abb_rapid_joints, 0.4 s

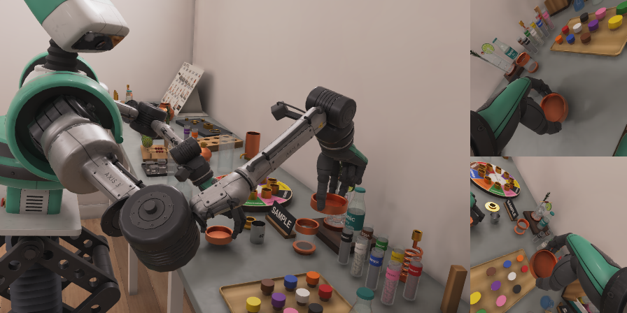R joints 52 65 -17 97 85 -85 -16, 521 -361 246, 0 0 -100, 82 57 0, 65, tips 15 6 124, 25 85 126, 5 86 125, -10 43 56, -22 42 51. L joints 73 25 -88 115 34 -73 64, 409 -78 44, -1 -1 -100, -86 50 1, 65, tips 15 -5 124, 24 -84 125, 7 -85 125, -10 -40 60, -21 -39 55. Torso joints 239. Base. Camera 29 -1024 568, 38 88 -30, 93 -37 7
T_ROB_R: MoveAbsJ [51.6,65.4,-17.3,97.2,85.0,-84.7,-16.3], vmax, fine, tool0;
T_ROB_R: g_MoveTo 64.5;
T_ROB_R: Set_thumb [15.4,5.6,124.5];
T_ROB_R: Set_index [25.0,84.7,125.7];
T_ROB_R: Set_middle [5.2,85.6,125.5];
T_ROB_R: Set_ring [-9.7,42.7,56.1];
T_ROB_R: Set_little [-21.6,41.6,50.6];
T_ROB_L: MoveAbsJ [73.0,24.9,-88.4,115.5,33.9,-73.3,64.3], vmax, fine, tool0;
T_ROB_L: g_MoveTo 64.7;
T_ROB_L: Set_thumb [15.1,-4.9,124.4];
T_ROB_L: Set_index [23.8,-84.4,125.4];
T_ROB_L: Set_middle [6.6,-84.8,125.2];
T_ROB_L: Set_ring [-9.6,-39.9,60.3];
T_ROB_L: Set_little [-21.0,-39.5,54.8];
Set_torso [239.1];
Set_base [0.0,0.0,0.0];

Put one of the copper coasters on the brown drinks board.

T_ROB_R: MoveAbsJ [51.4,65.4,-17.2,97.2,85.0,-84.7,-16.3], vmax, fine, tool0;
T_ROB_R: g_MoveTo 50.0;
T_ROB_R: Set_thumb [16.3,28.1,122.5];
T_ROB_R: Set_index [23.9,73.6,125.3];
T_ROB_R: Set_middle [5.2,74.3,124.0];
T_ROB_R: Set_ring [-9.9,42.5,56.0];
T_ROB_R: Set_little [-21.1,41.2,50.9];
T_ROB_L: MoveAbsJ [77.3,39.4,-83.1,124.0,43.9,-71.5,56.8], vmax, fine, tool0;
T_ROB_L: g_MoveTo 50.2;
T_ROB_L: Set_thumb [16.2,-27.2,123.1];
T_ROB_L: Set_index [22.7,-72.2,124.4];
T_ROB_L: Set_middle [6.5,-73.4,123.3];
T_ROB_L: Set_ring [-9.6,-40.4,57.7];
T_ROB_L: Set_little [-21.1,-40.5,52.4];
